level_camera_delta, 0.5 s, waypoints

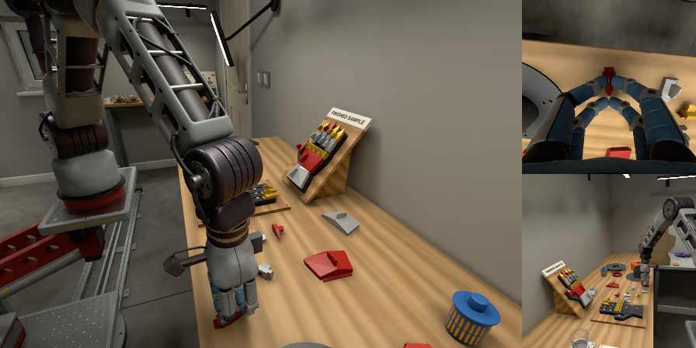R -47 380 284, 0 100 -1, -44 1 90, 4, tips 19 -9 147, 18 10 147, -18 6 148, -18 -8 147. Base. Camera 409, 0 43 91, 100 0 0

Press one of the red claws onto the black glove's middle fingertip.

R502465510500501500496t500533478i500456466m500457465r500542467 B500500500
